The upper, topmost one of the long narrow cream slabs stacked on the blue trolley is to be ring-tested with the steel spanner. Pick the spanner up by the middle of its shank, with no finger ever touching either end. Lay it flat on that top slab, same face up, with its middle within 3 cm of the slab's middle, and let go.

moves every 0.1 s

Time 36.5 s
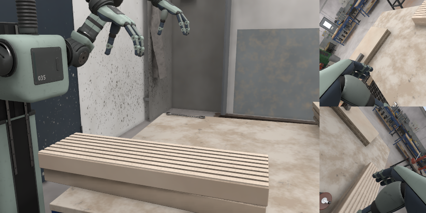C513 R479510444499600500592501460081t513490603i518589604m503590605r489590602e391456435 L514496525500600500408500540080t513510603i518411604m503411605r489410602e452457587

R499499500 L499499500
Lm500501500
Li498500500m500516499r500509501
Li497500500m500537488r500536496
Li496500500m501547468r502554473
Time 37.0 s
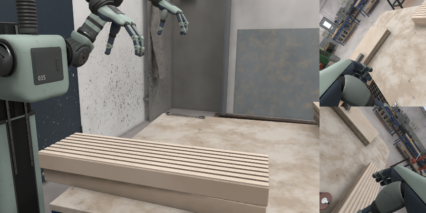C513 R479510444499600500592501460081t513490603i518589604m503590605r489590602e391455435 L514496525500600500408500540074t513510603i516411604m503437600r489433602e452457587

Li497500500m502536463r502545457
Lm502517472r502522461
Li499500500
Lm500502494
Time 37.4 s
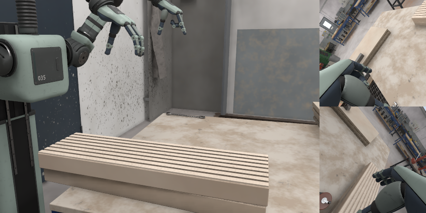C513 R479510444499600500592501460081t513490603i518589604m503590605r489590602e391455435 L514496525500600500408500540060t513511603i513411604m505463566r491467559e452457587

Li500501500m500500496r500499496
L499501501500501500500t500497501i500504501
L499504503500502500500t500493501i500507501
L500507505500504500500t500491499i500509497
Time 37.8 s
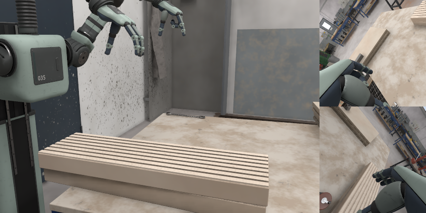C513 R479510444499600500592501460081t513490603i518589604m503590605r489590602e391455435 L514497526500600500409500542053t513506604i513417605m505463563r491466556e452458588

L502510507499506500500t500489494i500510492
L503515508499509499500t500489489i500510488
L504518510499511499500t500489488i500509489
L505522512499514500500t500490491i500509494
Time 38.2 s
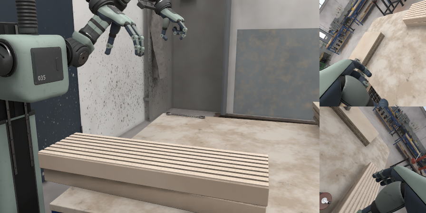C513 R479510444499600500592501460081t513490603i518589604m503590605r489590602e391455435 L516503529501600499416501554032t513492594i513431593m505463563r491466556e454462595

L506525514499516500500t501490495i501510497
L506527516499518499500t501492499i500504500
L507529517499519499500t500494499i501508498m500500499r500500498
R498500500 L507530517499519500500t500501500i500501500m500501500r500500499
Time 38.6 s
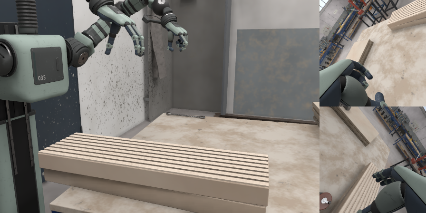C513 R479510444499600500592501460081t513490603i518589604m503590605r489590602e391455435 L519516536501600498433502574018t514483591i514440591m505463562r491466555e457472605

L507530517499519500500t500499500i500502500
L507530516499519500500
L507530516499519499500t500498500
L507530517499519499500t500493498i501509497m500500498r500500499
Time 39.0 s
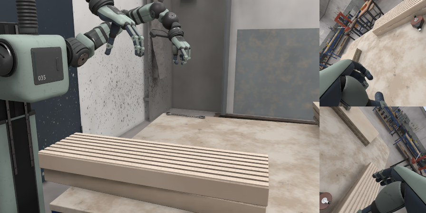C513 R479510444499600500592501460081t513490603i518589604m503590605r489590602e391456435 L523529543500600496456503590017t514482591i514440591m505464563r491466555e460480610

L507530517499519499500t500499500i500501500m500499500r500500501
L507530516499519500500t500496499i500504499m500499499r501500500
L507531515499519500500t500502501i499496502m500500501r500500501
L506531514499519499500
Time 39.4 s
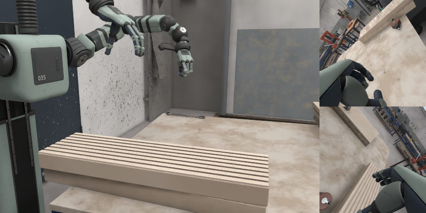C513 R479510444499600500592501460081t513490603i518589604m503590605r489590602e391456435 L526542550499600495482505598013t514479590i514443591m505463562r492466555e463485610

L505532513499519499500
L505532512500519499500
L505533511500519499500
L504534510499518500500
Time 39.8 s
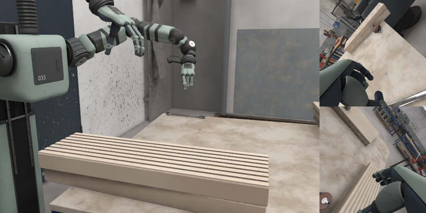C513 R479510444499600500592501460081t513490603i518589604m503590605r489590602e391455435 L529556555499600494510506599016t514481591i514441592m505464563r491466556e469489604

L502534508499516500500
L501532506499514500500
L500529505499512499500
L500525503500509499500
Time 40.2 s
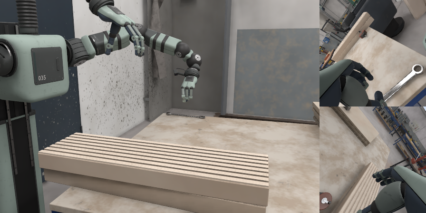C513 R479510444499600500592501460081t513490603i518589604m503590605r489590602e391455435 L530570558498600493529507595016t514481591i514441592m505464563r491466556e475496598

L500521501500506500500
L499518500500503500500
L498515500
L498511500
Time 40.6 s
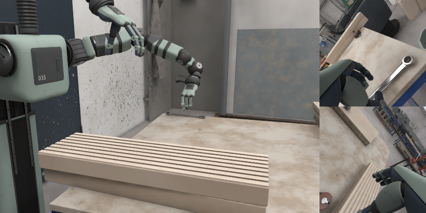C513 R479510444499600500592501460081t513490603i518589604m503590605r489590602e391455435 L530577558497600493534507594016t514481591i514441592m505464563r491466556e478501595

L499508500
L499505499500500500500
L499501499
hold
hold
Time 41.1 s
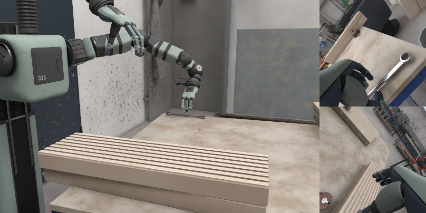C513 R479510444499600500592501460081t513490603i518589604m503590605r489590602e391455435 L530579558497600493534507594016t514481591i514441592m505464563r491466556e478503595

hold
hold
L497498499
hold
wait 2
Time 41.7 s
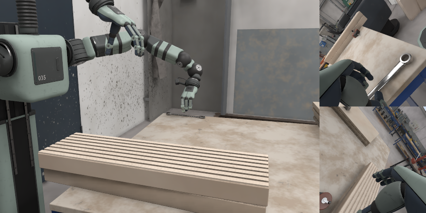C513 R479510444499600500592501460081t513490603i518589604m503590605r489590602e391455435 L530579558497600493534507594016t514481591i514441592m505464563r491466556e478503595

L499499499500501500500
L499501497500502500500
L499503496500502499500
L499504495500502499500
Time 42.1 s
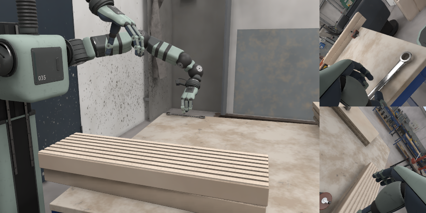C513 R479510444499600500592501460081t513490603i518589604m503590605r489590602e391455435 L530580557498600493536507593016t514481591i514441592m505464563r491466556e479503594

L499504496500502500500
L499504497500502500500
L499504498
L499504499
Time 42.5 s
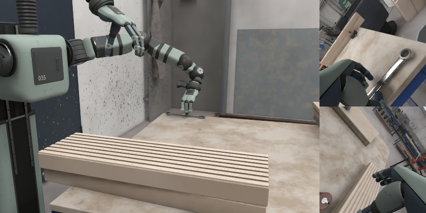C513 R479510444499600500592501460081t513490603i518589604m503590605r489590602e391455435 L530582556497600493538507592016t514481591i514441592m505464563r491466556e479505592

L499504499
L498505499
L498505500
L498499500
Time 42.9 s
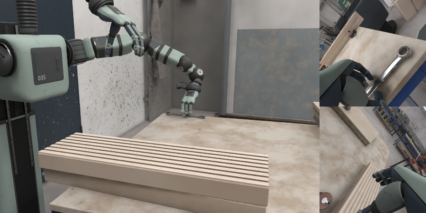C513 R478510444499600500592501460081t513490603i518589604m503590605r489590602e391455435 L530584556498600493538507592015t513480590i514441592m505464563r491466556e480506592

hold
hold
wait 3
Lt500499500i500502500
Lt501495500i501505500
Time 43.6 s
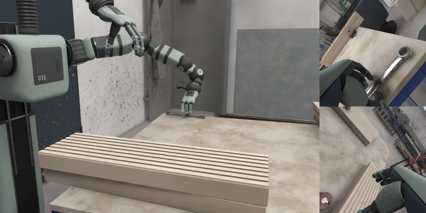C513 R479510444499600500592501460081t513490603i518589604m503590605r489590602e391455435 L530583556497600493538507592015t514481591i514441592m505464563r491466556e480506592

Li501505500
Li501505500
Li500505500
Lt500498500i500505500
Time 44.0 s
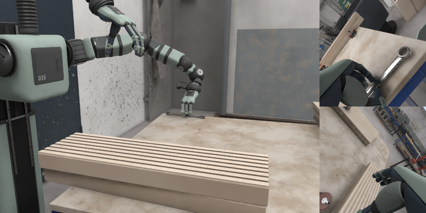C513 R479510444499600500592501460081t513490603i518589604m503590605r489590602e391455435 L530583556497600493538507592008t515476591i515447592m505464563r491466556e480506592

Lt500498500i500505500
Lt500497500i501506500
Lt500497500i501506500
Lt500500499i500502498
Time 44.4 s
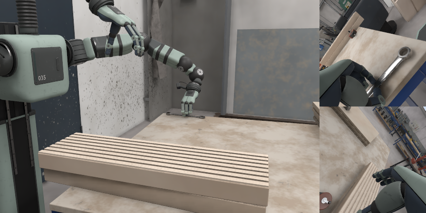C513 R479510444499600500592501460081t513490603i518589604m503590605r489590602e391455435 L530583556497600493538507592003t515474591i515452593m505464562r491466556e480506592

Lt500497498i500503497m500500498r500500498
L499499500t501495497i501504496m500500497
Lt501496498i501503498r500500497
Lt501495498i501505498m500500497
L498498499m500500497r500500498
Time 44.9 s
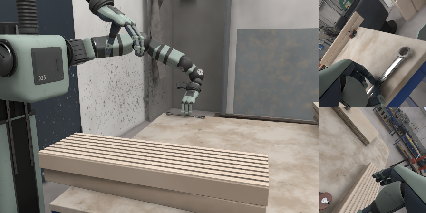C513 R479510444499600500592501460081t513490603i518589604m503590605r489590602e391455435 L530583556497600493538507592003t515474590i516452592m505464559r491466553e480506592

Lr500500498
Lt500495498i501506497m500500497r500500498
hold
L499496500t500494498i501507497m500500497r500500498
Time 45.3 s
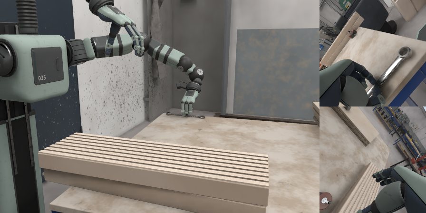C513 R479510444499600500592501460081t513490603i518589604m503590605r489590602e391455435 L530583556497600493538507592003t515474590i516452592m505464556r491466551e480506592

L498492500
L498487499
L498484498m500499499r500499498
L497481492
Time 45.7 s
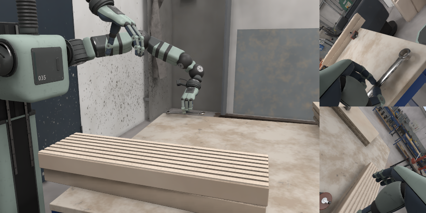C513 R479510444499600500592501460081t513490603i518589604m503590605r489590602e391455435 L530579556497600493538507592003t515473590i515453593m505463554r491466549e479503593

L495479484500501500500
L491483471500502500500
L487491459500504500500m500499499r500499499
L486496452500505500500
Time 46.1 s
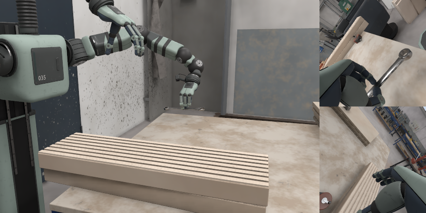C513 R479510444499600500592501460081t513490603i518589604m503590605r489590602e391455435 L527573545497600493540507591003t515473590i515453593m505463553r491465547e479498590

L485498450500506500500
L485499450500506500500
L484498449500506500500
L485498449500506500500
